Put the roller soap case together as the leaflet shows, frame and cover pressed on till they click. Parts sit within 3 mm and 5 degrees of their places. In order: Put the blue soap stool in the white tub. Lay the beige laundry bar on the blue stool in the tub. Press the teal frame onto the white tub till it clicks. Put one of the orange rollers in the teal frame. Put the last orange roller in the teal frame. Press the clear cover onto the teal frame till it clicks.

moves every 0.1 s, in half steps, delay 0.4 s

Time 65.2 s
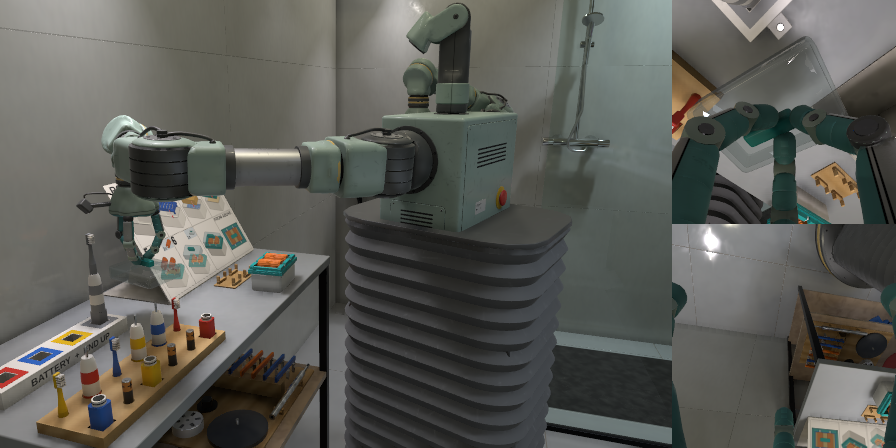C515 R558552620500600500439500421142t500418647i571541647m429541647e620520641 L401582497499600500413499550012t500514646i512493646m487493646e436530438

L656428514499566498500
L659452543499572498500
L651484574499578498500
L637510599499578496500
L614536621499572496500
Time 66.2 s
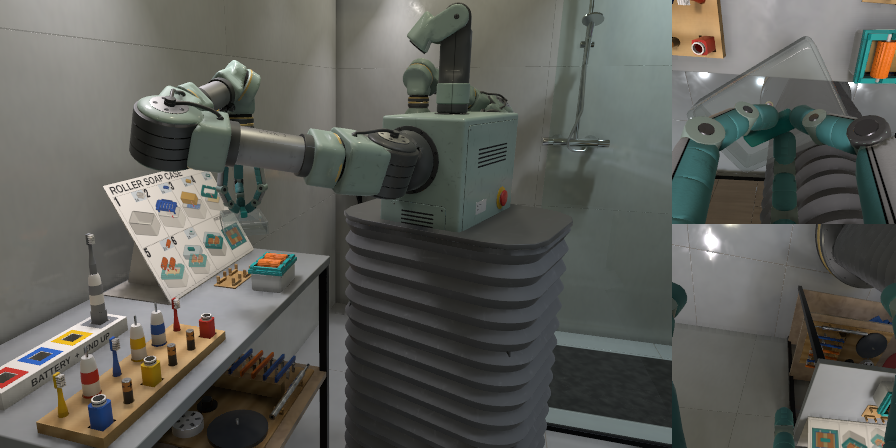C515 R558552620500600500439500421142t500418647i571541647m429541647e619520641 L453560506499600499476501597012t500514646i512493646m487493646e438517437

L516580633502534499500
L513572615502530499500
L509554589502524499500
L508540564502518499500
L503522535
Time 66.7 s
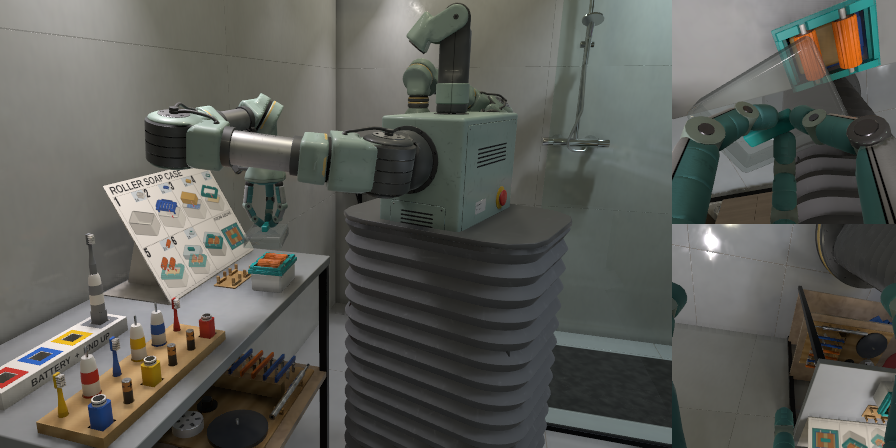C515 R558552620500600500439500421142t500418647i571541647m429541647e619520641 L461577535500600499508502600012t500514646i512493646m487493646e431522469

Lm514506493
hold
L501498497503500501500
hold
hold
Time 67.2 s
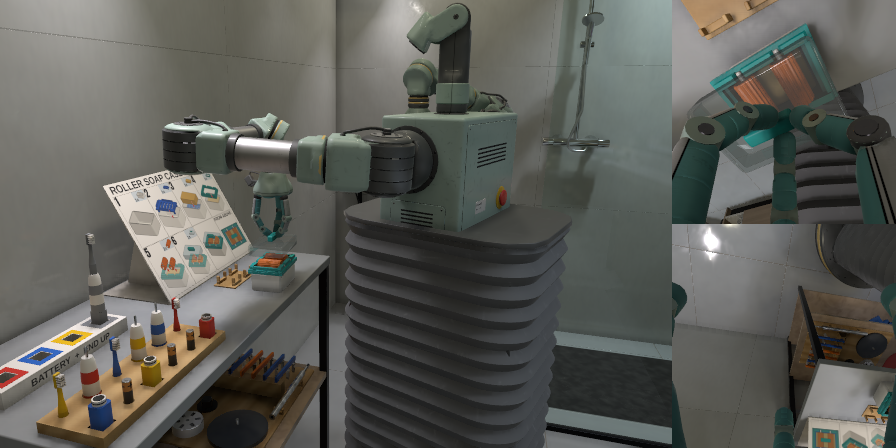C515 R559552620500600499439500421142t500418647i571541647m429541647e619520641 L462586551500600499522501598012t500514646i512493646m487493646e432528487

hold
L499510498
L497524499498498501500
L499532498
L499532498
L501526497i486506493
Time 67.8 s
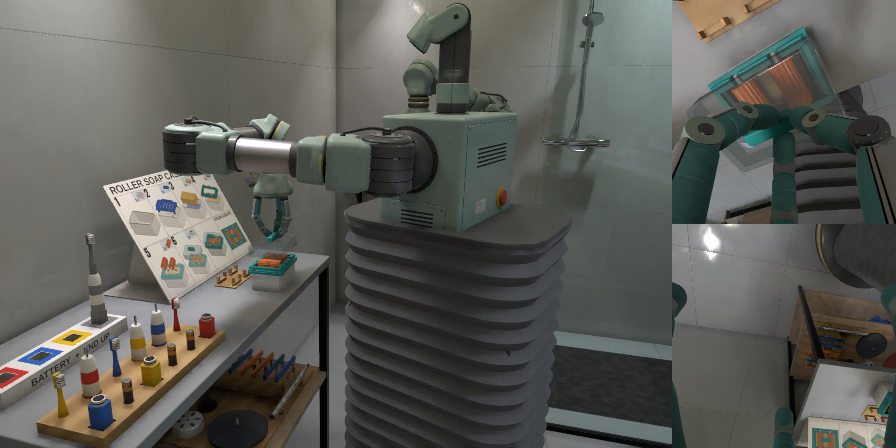C515 R559552620500600499439500421142t500418647i571541647m429541647e619520641 L462587551500600500522500597012t500514646i512493646m487493646e432529487

L500522496
L500514496
hold
hold
hold
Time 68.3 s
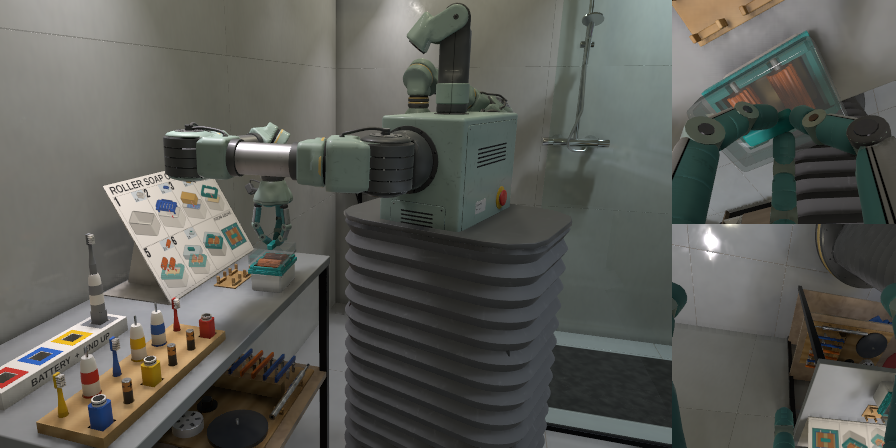C515 R558552620500600499439500421142t500418647i571541647m429541647e619520641 L462592551500600499521501598012t500514646i512493646m487493646e432532488

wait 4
L499498496
hold
hold
hold
L500502496
L500506496
